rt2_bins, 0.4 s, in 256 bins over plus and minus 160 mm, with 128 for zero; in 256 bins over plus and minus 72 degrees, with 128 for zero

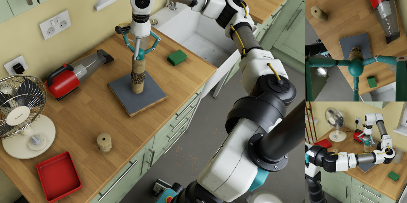R 519 -230 244, 0 0 -100, 51 -86 0, 34, tips 0 -22 166, 19 12 167, -23 13 168. Camera 82 339 995, 28 -48 -83, -78 -61 9

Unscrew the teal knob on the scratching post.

0 126 128 128 128 128 216 226 128 128 128 128 128 128 128 128 128
